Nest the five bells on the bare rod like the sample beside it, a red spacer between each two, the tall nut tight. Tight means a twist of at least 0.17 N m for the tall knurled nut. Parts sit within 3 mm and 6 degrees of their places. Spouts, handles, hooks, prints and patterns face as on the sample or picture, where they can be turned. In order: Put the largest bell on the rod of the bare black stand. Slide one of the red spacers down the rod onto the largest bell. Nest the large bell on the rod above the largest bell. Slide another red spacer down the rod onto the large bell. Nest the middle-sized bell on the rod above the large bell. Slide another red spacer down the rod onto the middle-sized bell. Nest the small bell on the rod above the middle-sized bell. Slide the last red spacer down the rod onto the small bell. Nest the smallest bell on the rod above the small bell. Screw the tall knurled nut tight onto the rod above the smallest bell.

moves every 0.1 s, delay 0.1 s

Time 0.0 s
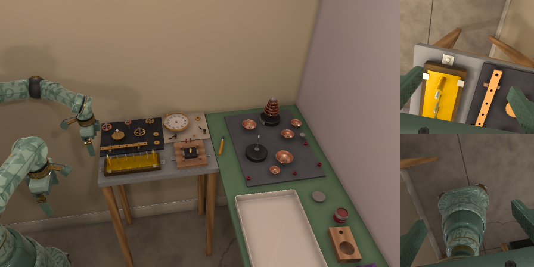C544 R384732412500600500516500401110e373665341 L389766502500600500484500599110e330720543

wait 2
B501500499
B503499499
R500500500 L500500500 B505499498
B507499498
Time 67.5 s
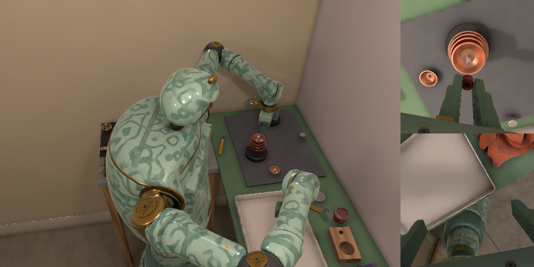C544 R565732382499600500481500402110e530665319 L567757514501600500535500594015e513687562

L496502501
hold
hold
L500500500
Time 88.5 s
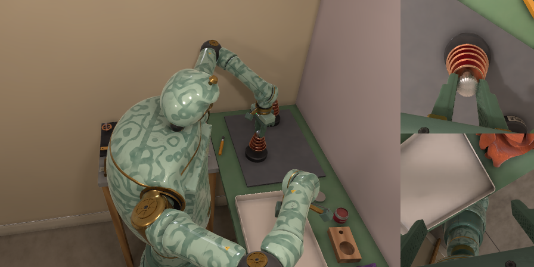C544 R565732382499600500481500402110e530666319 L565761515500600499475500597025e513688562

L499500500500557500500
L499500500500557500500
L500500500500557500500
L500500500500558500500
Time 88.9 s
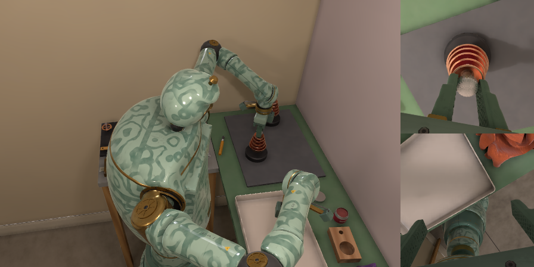C544 R565732382499600500481500402110e530666319 L565761515499600499563501577025e513688562

L500500500500557499500
L499500500500557499500
L499500500500557500500
L500500500500557500500
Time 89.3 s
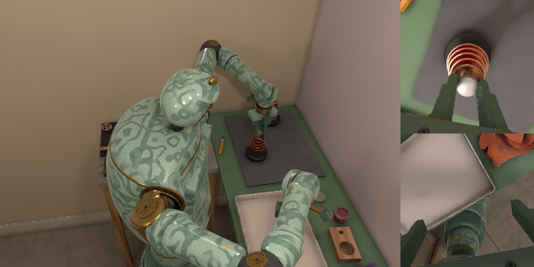C544 R565732382499600500481500402110e530666319 L565761515500600499599501516025e513688562

Re501500500 L500500500500557500500e500504500
L500500500500557499500
L500500500500558499500
L500500500500558500500
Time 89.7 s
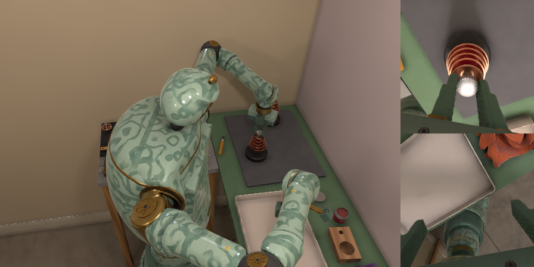C544 R565732382499600500481500402110e530666319 L565761515499600499571500429025e513689562

L500500500500557500500
L500500500500557499500
L500500500500557499500
L500500500500557499500
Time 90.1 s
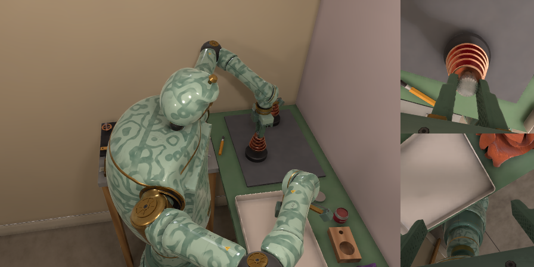C544 R565732382499600500481500402110e530666319 L565761515499600499495499400025e513689562

L500500500500557500500
L500500500500554500500
L500500500500534500500
L500500499500513500500
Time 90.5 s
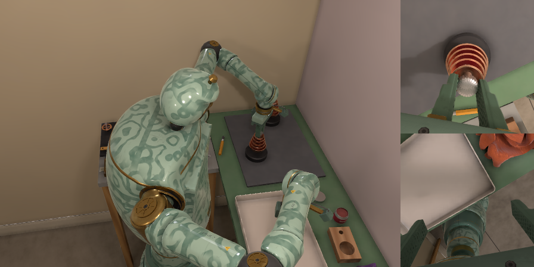C544 R565732382499600500481500402110e530666319 L565761515499600500432499427025e513689562

hold
hold
L500500500500502500510
L500500500500499500507
